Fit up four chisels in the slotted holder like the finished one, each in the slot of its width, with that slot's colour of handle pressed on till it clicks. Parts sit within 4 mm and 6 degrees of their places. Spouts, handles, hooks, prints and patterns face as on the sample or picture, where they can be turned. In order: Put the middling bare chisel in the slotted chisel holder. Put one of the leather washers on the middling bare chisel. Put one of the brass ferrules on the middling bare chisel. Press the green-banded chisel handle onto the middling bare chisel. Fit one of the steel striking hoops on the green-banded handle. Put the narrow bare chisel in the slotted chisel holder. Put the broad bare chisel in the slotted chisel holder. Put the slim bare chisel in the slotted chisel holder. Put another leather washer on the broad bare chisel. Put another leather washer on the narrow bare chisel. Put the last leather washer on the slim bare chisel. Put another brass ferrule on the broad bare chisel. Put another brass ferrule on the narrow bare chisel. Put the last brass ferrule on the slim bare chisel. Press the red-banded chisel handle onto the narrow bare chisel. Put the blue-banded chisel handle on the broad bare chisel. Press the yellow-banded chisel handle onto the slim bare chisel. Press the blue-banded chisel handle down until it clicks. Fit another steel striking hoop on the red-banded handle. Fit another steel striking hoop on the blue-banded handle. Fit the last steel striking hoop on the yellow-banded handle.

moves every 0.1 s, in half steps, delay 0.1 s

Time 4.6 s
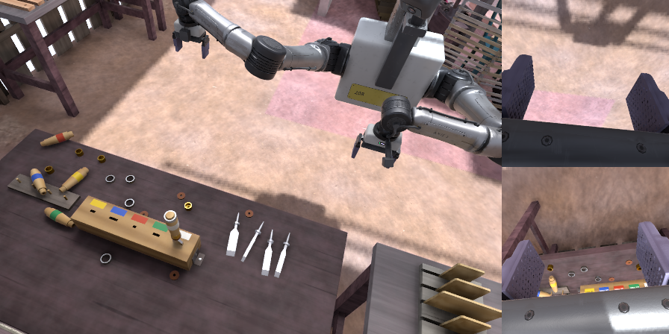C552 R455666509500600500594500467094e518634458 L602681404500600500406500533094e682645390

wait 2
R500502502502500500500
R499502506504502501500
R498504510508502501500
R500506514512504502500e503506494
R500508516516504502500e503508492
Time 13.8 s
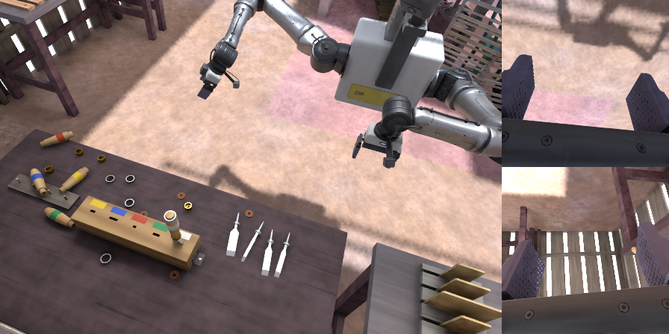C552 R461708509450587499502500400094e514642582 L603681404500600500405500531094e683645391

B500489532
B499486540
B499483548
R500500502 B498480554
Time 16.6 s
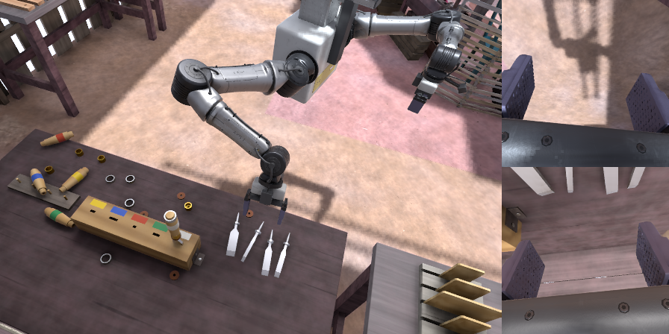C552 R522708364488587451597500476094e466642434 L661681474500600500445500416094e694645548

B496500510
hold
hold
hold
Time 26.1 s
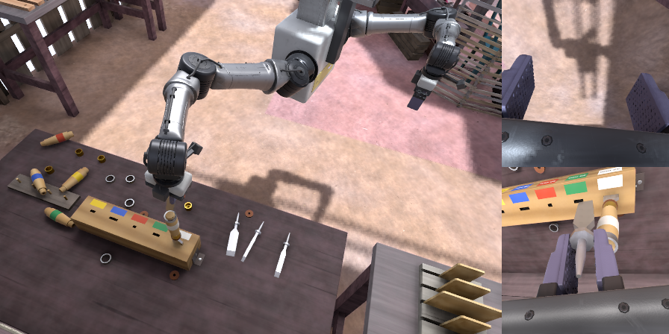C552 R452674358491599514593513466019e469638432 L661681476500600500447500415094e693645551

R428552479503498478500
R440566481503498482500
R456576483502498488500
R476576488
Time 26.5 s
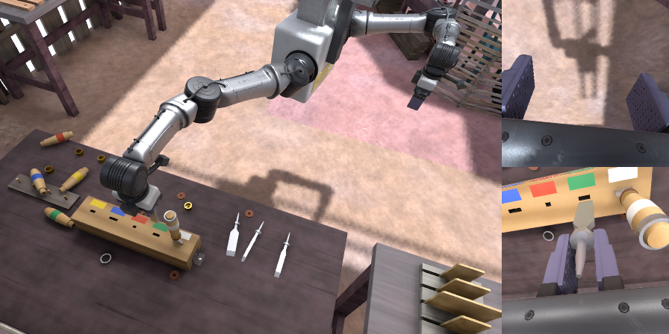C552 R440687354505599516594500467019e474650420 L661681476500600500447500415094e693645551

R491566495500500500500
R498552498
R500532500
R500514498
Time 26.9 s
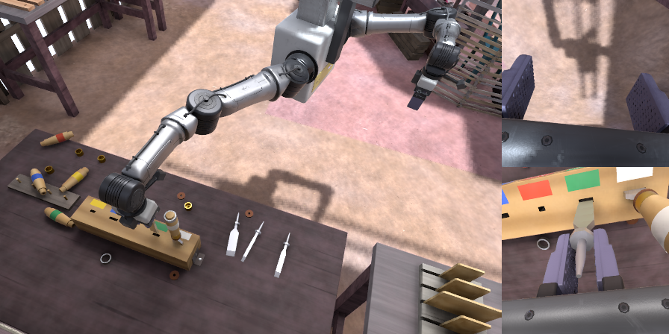C552 R439698354505599516594500467019e473656419 L661681476500600500447500415094e693645551

hold
hold
hold
R500506500
R500512500
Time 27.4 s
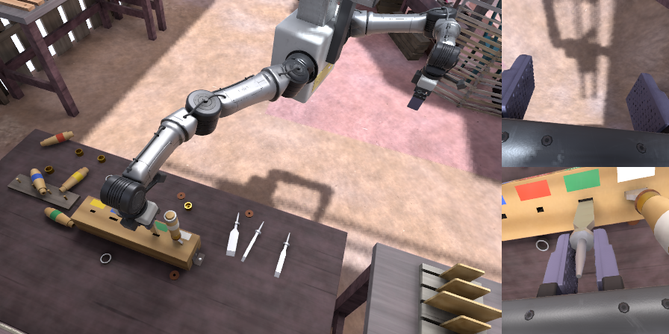C552 R439698354505599516594500467019e473656419 L661681476500600500447500415094e693645551

R500512500
R500510500
R498506498
hold
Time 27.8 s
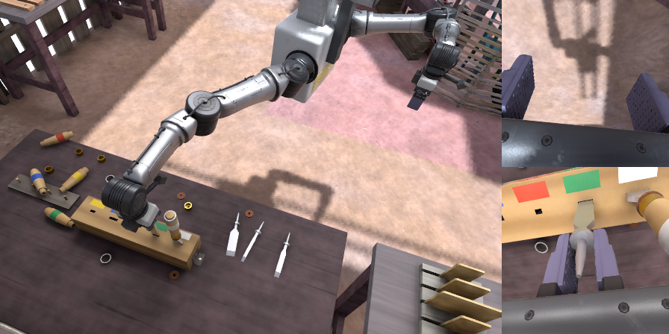C552 R439701354505599516594500467019e473657419 L661681476500600500447500415094e693645551

hold
hold
R500510502
R501522504
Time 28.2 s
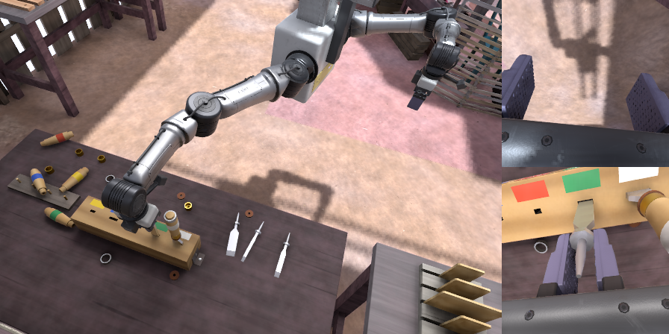C552 R439702353505599516594500467019e473658419 L661681476500600500447500415094e693645551

R501534504
R500540502
R500542498
R500542498
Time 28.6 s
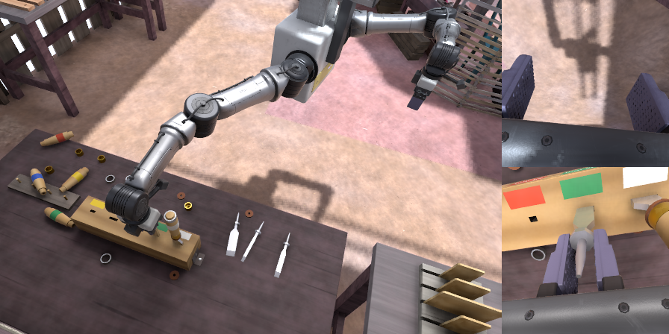C552 R439710354505599516594500467019e472661420 L661681476500600500447500415094e693645551

R500538500
R500530500500500500515
R500516500
hold
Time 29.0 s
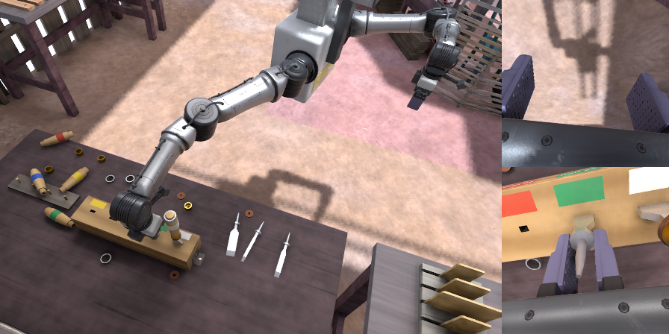C552 R439716354505599516594500467019e472664420 L661681476500600500447500415094e693645551

hold
R500500500
hold
hold
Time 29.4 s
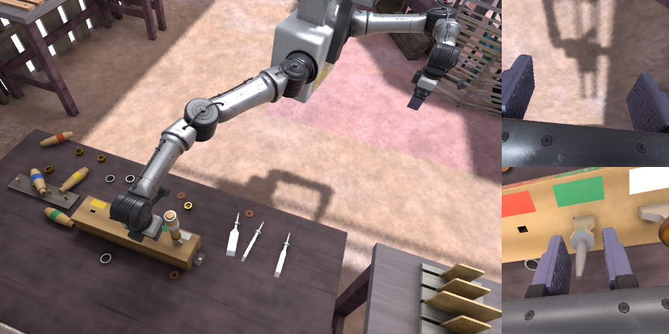C552 R439716354505599516594500467034e472664420 L661681476500600500447500415094e693645551

hold
R500488502
R501472506
R504446513
R505424517
R507404519502496500500
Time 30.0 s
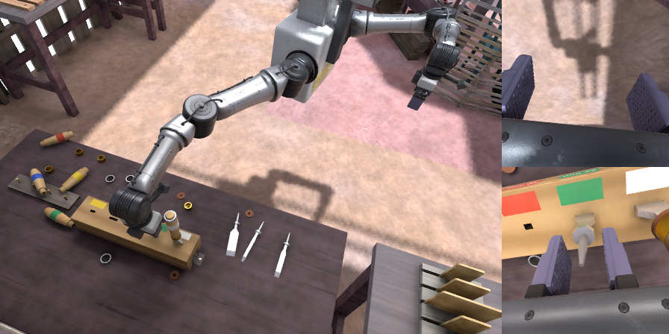C552 R440708356505599516594500467034e469659424 L661681476500600500447500415094e693645551

R513394520506490501500
R521388520514480504500e510436504
R526388518521472507500e528424492
R530400513531460511500e544426477
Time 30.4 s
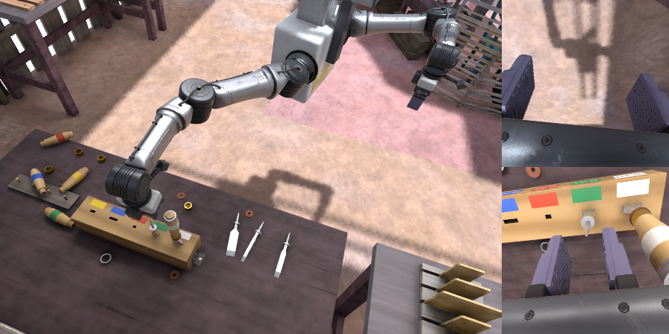C552 R442687360501598522597504476034e470646426 L661681476500600500447500415094e693645551

R534418505536450514500
R536438491540442514500
R537452482544438517500e563468449
R535472469546436517500e569476444
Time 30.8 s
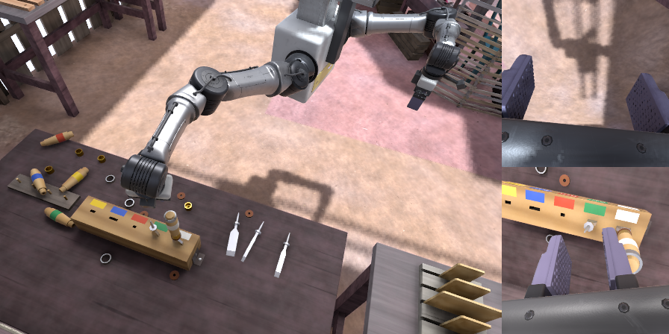C552 R449671360480589542598515514034e481636418 L661681476500600500447500415094e693645551

R533486457546436517500e572492442
R531506442544438517500
R531520434540440516500
R526528435534448513500
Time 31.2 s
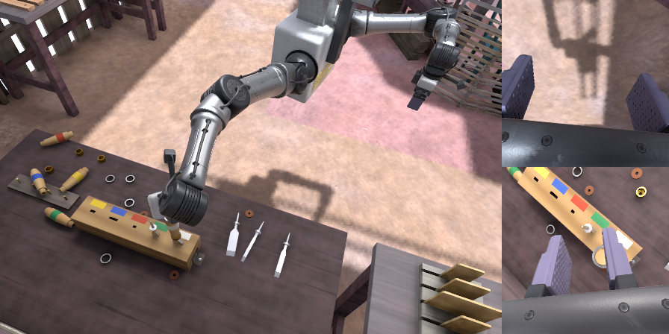C552 R456669350449569551579515559034e495638406 L661681476500600500447500415094e693645551

R519530444529460511500
R514528450525466510500
R512530451521468509500
R511532457517474509500
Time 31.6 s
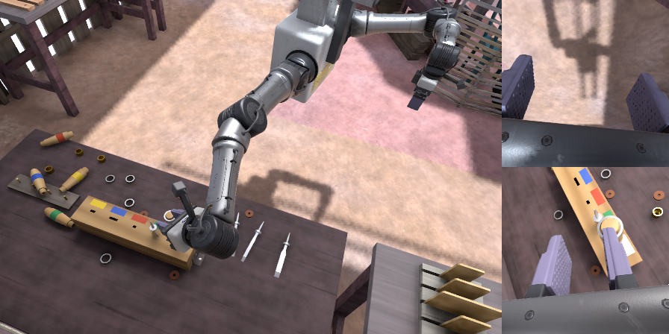C552 R460674338430555546558506581034e505646397 L661681476500600500447500415094e693645551

R509538465513480506500
R509540469513482506500
R508544473512482504500
R505554479508486503500
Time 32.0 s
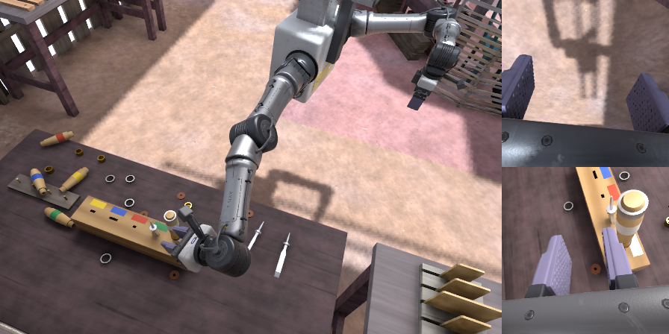C552 R462682331421547540545499589034e512655393 L661681476500600500447500415094e693645551

R504564484506492503500
R502558490504496503500
R501544496
R500524498
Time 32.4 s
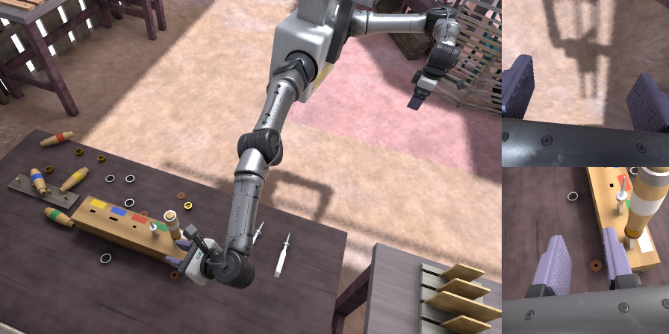C552 R463694329418544537540496592034e516663391 L661681476500600500447500415094e693645551

hold
hold
R500500500
hold
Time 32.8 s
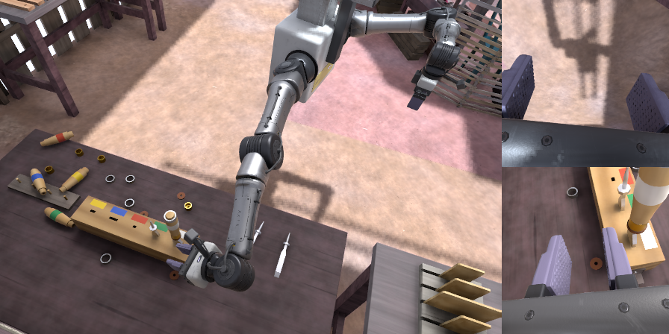C552 R463696328419544537540496592034e516664391 L661681476500600500447500415094e693645551

R500506500 L500506500
R500516500e500510500 L500516500e500516500
R500528500e498524502 L500530500e500530500
R500542500e498538500 L500542502e500542500
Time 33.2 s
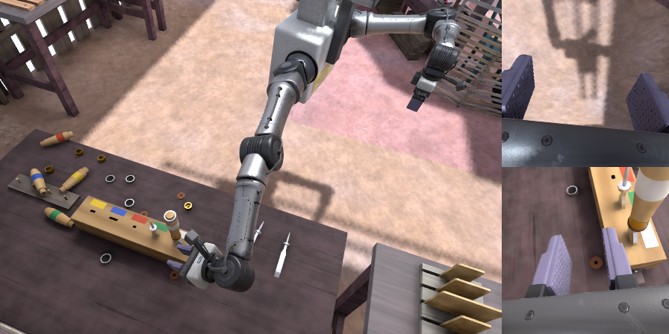C552 R463699328418544537540496592034e516666391 L662684476500600500447500415094e693648551

R498548500e502546498 L500548502e500546500
R498546500e502544500 L500546500e500544500
R500542498e500542500 L500542498e500540500
R500534500e500534500 L500534498e500534500
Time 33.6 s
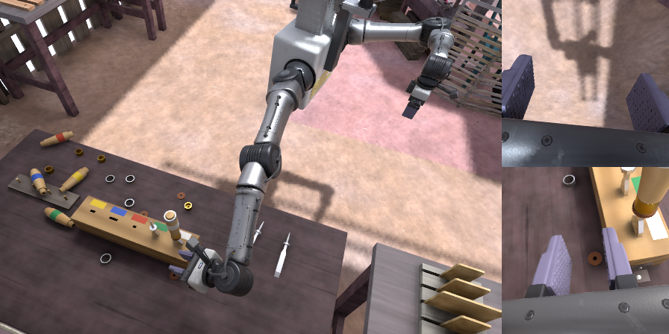C552 R462708328418544537540497592034e516675391 L661694476500600500447500415094e693657551

R500534500e500532500 L500534500e500534500
R500532500e500530500 L500532500e500532502
R500534500e500534500 L500532500e500534502
R500536500e500536500 L500534500e500536500
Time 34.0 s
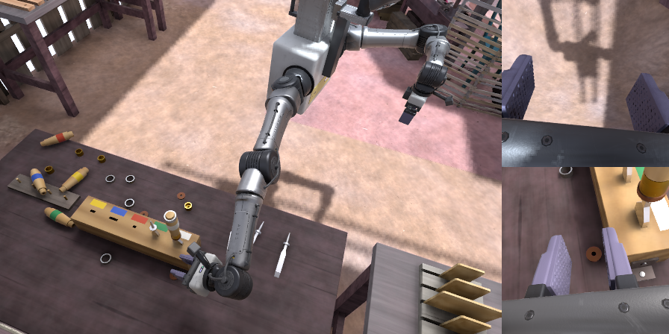C552 R462715329418544537540496592034e516682391 L662700476500600500447500415094e693664551

R500534498e500534500 L500534500e498536500
R500536500e498536500 L500536500e498536500
R500542500e500540500 L500542500e500542500
R500540500e500540500 L500540500e500540500
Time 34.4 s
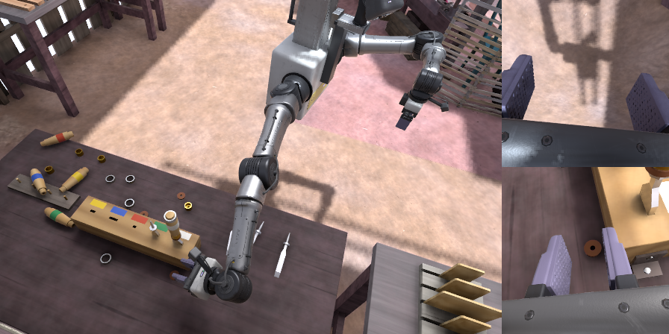C552 R462723329419545537540496592034e516690391 L662708476500600500447500415094e693672551

R500536500e500536500 L500538500e500536500
R500534498e498534500 L500534500e500534502
R500532500e500532500 L500532500e500534500
R500532500e500532500 L500532500e500534500
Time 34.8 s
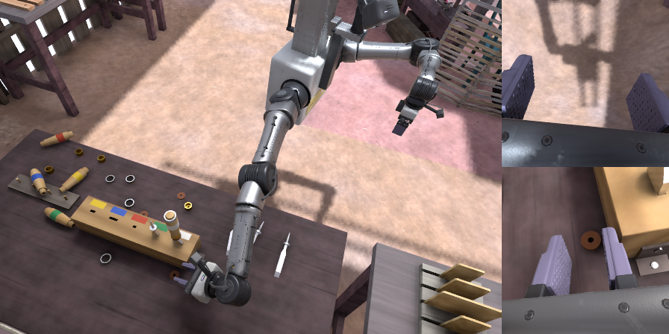C552 R462730329418544537540496592034e516697391 L661715476500600500447500415094e693679551

R500532500e500532500 L500532500e498532500
R500524500e498528502 L500524500e498528502
R500512500 Le498516502
hold
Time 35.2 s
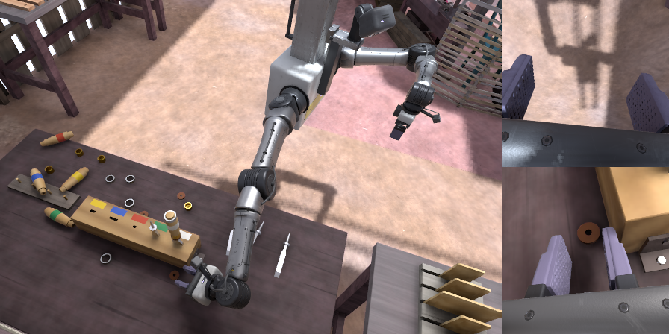C552 R462735329418544537540496592034e516703391 L661720476500600500447500415094e693685551

hold
L500502500
hold
R498502500
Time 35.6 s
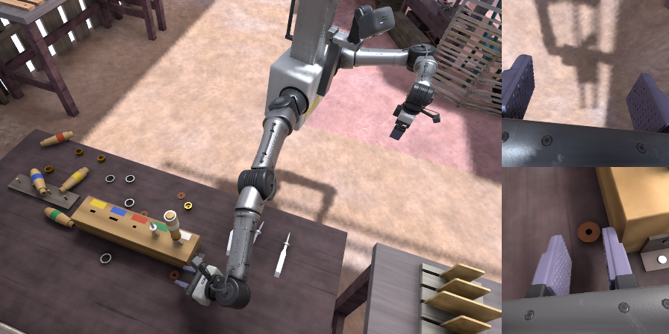C552 R463735329418544537540496592034e516703391 L661720476500600500447500415094e693684551

R491504503
R485508506
R478514511
R474516512
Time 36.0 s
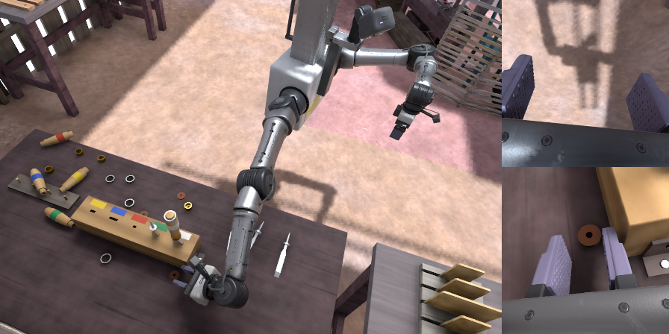C552 R460736330418544537540496592034e514703391 L662720476500600500447500415094e693684551

R474516512
R474514512
R476514510
R480510509
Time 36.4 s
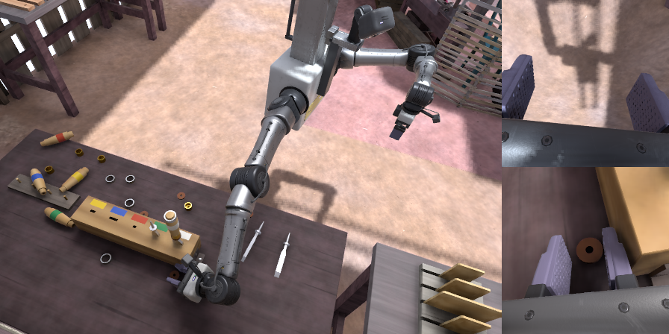C552 R455739332419544537540496592034e509703393 L661720476500600500447500415094e693684551

R487506506
R496502501
R500502500500498500466
R500502500
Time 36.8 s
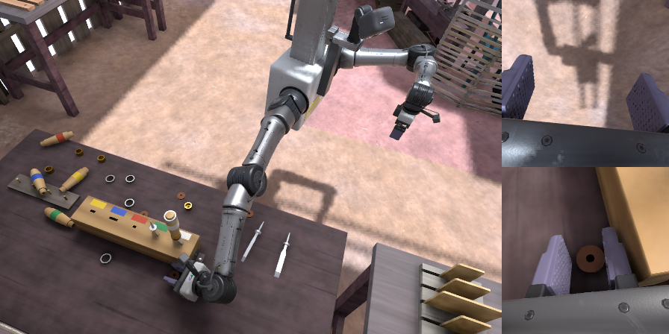C552 R453740333418544537539496592034e508702394 L662720476500600500447500415094e693684551

hold
hold
hold
hold
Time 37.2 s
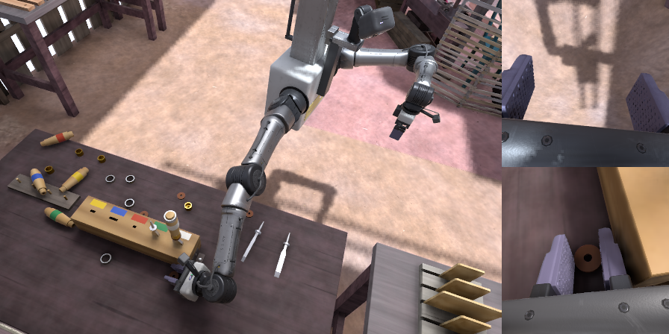C552 R453740332418544536539497592027e507702394 L661720476500600500447500415094e693684551

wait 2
R509494497
R519484493
R535466485500498500500
R544456480498494500500
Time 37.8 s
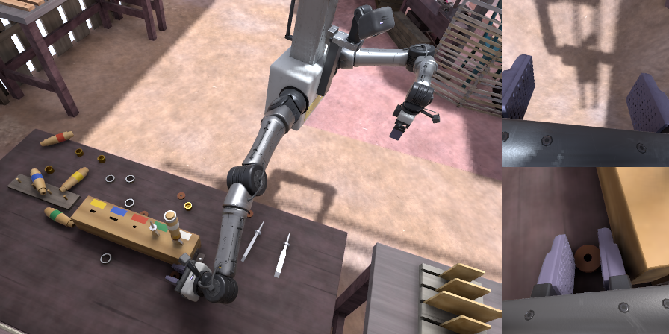C552 R455738332418544536539496592027e510700393 L661720476500600500447500415094e693684551

R543456482500488500500e499446508
R534464489500482500500e490436511
R525470496500482500500e489436517
R523472497500482500500
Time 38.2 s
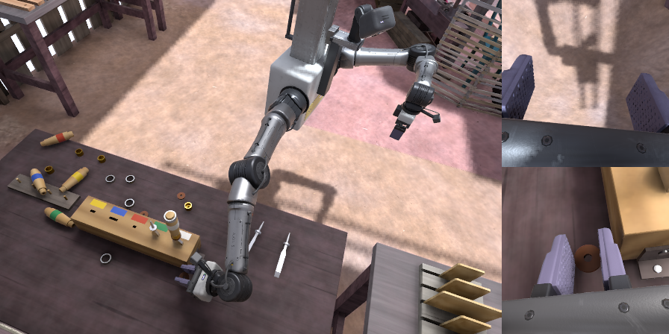C552 R464730328415545528530497595027e509689395 L661720476500600500447500415094e693685551

R540454492500472500500
R565428484500454500500
R579406484500442500500
R585400487500436498500
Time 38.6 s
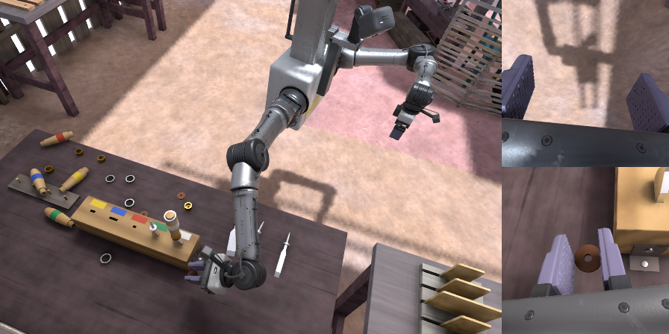C552 R474718326410544506505497600027e507669402 L661720476500600500447500415094e693684551

R582400491500436498500
R580398494500434500500
R575398498500434500500
R573398501500432500500
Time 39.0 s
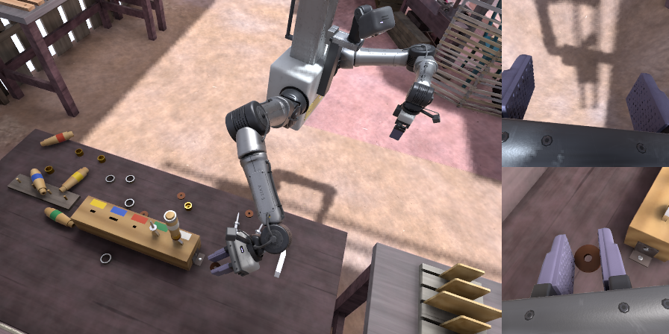C552 R490697325417544465460497591027e504650417 L661720476500600500447500415094e693684551

R568398507500432500500e438470575
R565398512500432500500e411508567
R557404513498438500500e413528553
R548414514498444500500e429534538
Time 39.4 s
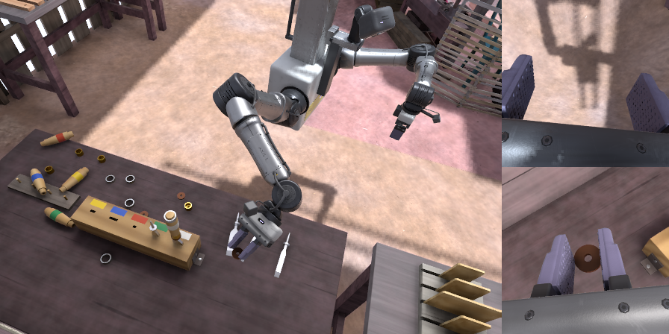C552 R504677327442545432423497563027e490648431 L661720476500600500447500415094e693684551

R539438510500456500500e448532522
R527470506500470500500e466524513
R516502502500484500500
R508518501
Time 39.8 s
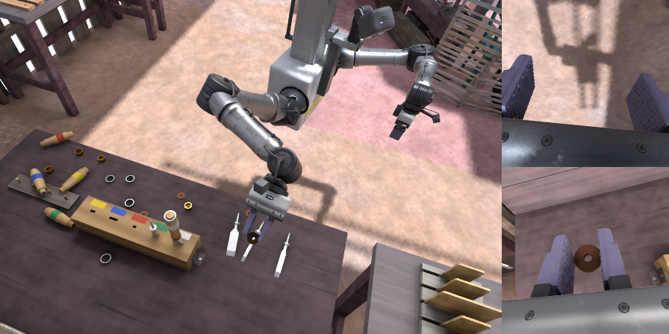C552 R511666329463544418408497540027e482653434 L661720476500600500447500415094e693684551

R502520500
R500512500
hold
hold
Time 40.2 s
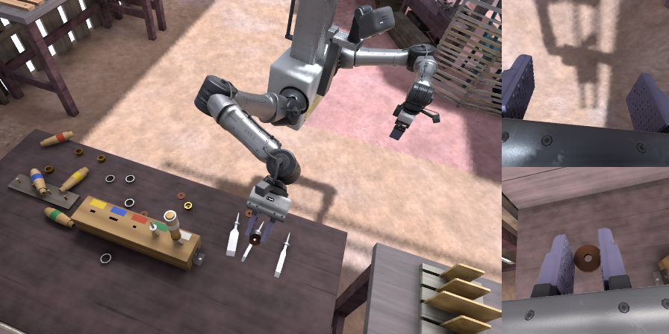C552 R511669329464544418408497538027e482653434 L661720476500600500447500415094e693684551

hold
hold
R498500500
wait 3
R500500498 L500500498 B498499500
B491497501
B480495501
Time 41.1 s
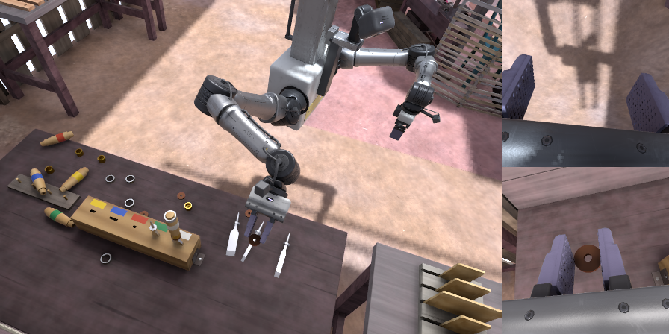C552 R511669329464544418408497539027e481653434 L661720476500600500447500415094e691684551

B468493502
R491500505 B458491503
B450489504
B443487504
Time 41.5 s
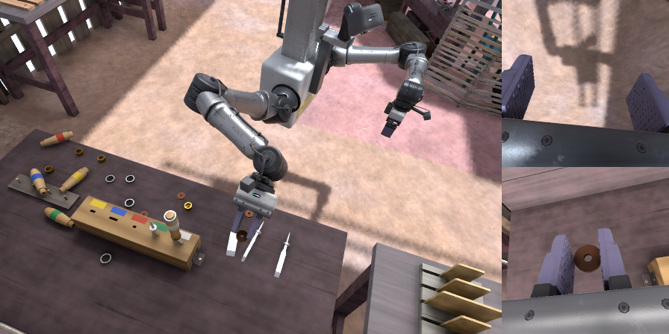C552 R499669333465544418408497538027e466653439 L648720481500600500447500415094e676684558

B437486504
B433485505
B430485505
B430486505
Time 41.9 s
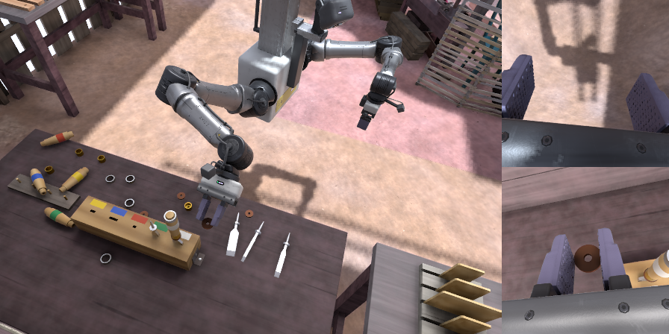C552 R476669341466544417407497537027e441653447 L624720491500600500448500414094e650684568

B432486505
L502500500 B435487505
B441488504
B448490504
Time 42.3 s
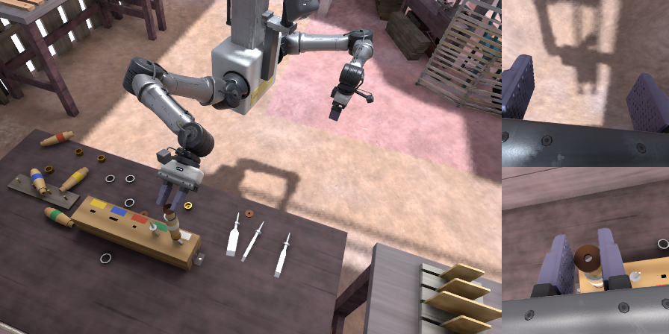C552 R452669350467544417407497535027e417653455 L598720502500600500449500414094e624684579

B456492503
B465493503
B477495502
hold
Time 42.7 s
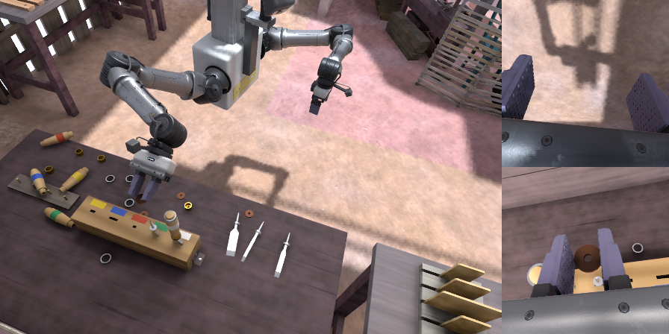C552 R437669355468544416406497535027e403653459 L581721509500600500450500413094e609684585

hold
hold
hold
hold
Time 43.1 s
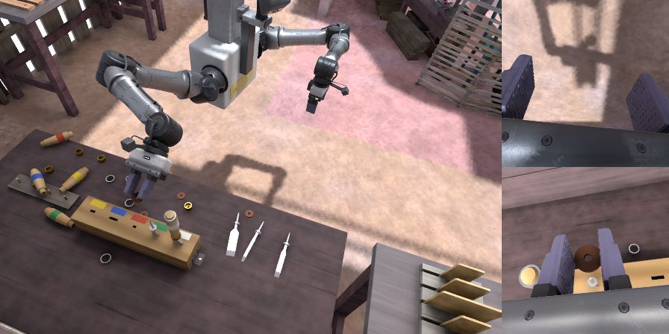C552 R438669355468544416406497534027e403653460 L582720509501600500450500413094e609684585

hold
hold
hold
R504512499
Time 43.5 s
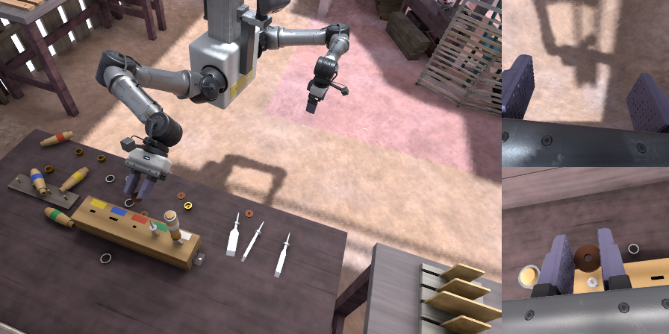C552 R437669355468544416406497534027e403653460 L581720509500600500450500413094e609684585

R504530499
R506556499500498500500
R510576500
R512580500
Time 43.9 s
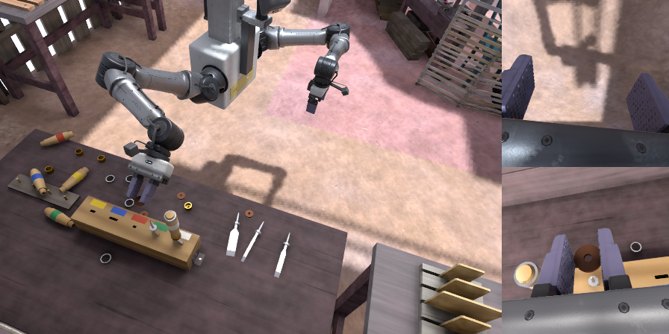C552 R438677355468544416406497534027e402656458 L581720509500600500450500413094e609684585

R510572500
R506560499
R502556500
R500544500500498500500
